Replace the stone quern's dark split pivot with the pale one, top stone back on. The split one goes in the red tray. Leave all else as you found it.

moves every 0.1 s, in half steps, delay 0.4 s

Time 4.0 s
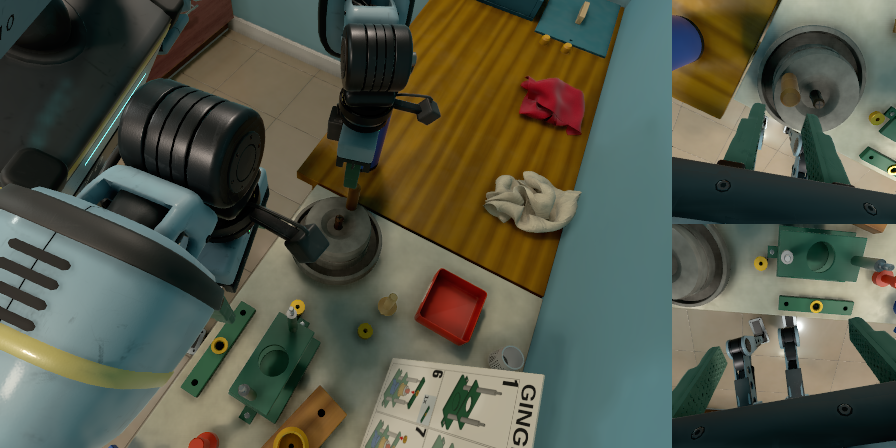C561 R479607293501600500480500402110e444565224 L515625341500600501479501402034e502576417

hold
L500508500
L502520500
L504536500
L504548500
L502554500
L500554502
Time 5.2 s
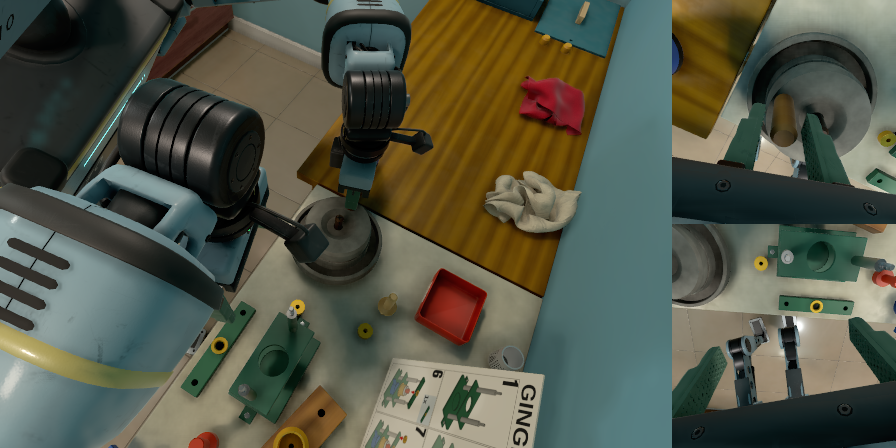C561 R479607293501600500480500402110e444565224 L516640341500600501479501402034e503584416

hold
hold
L500500500500500500466
hold
hold
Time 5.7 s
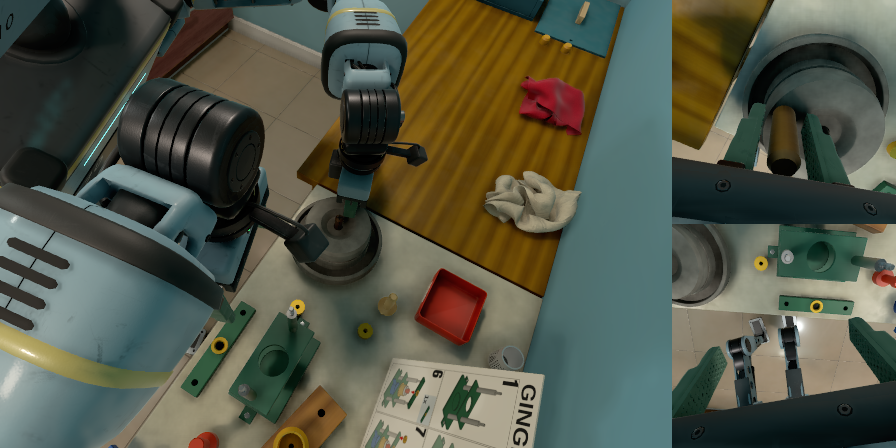C561 R479607293501600500480500402110e444565224 L516646340500600500479500402034e504587416

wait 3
L500488500
L500474500
L500456498
R498500502500500500493 L500442498
R503506510500500496500 L500430498494500503500
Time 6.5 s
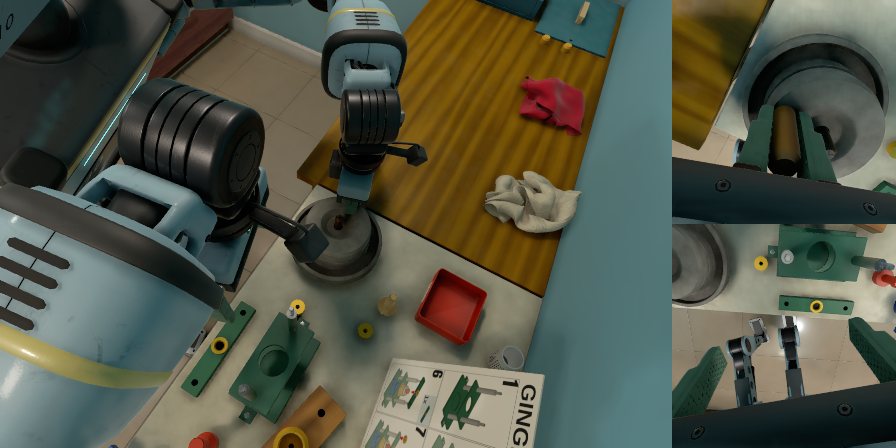C561 R479607293501600500480500402110e444565224 L516646341500600500479500402020e504587416

R510514519497502494480 L500434500
R520528536497504488500 L506444503e495474509
R529542553494504482470 L517456510e495478511
R536550565494506478500 L540464522e496488518
R541554570494506474467 L562470536e496492522
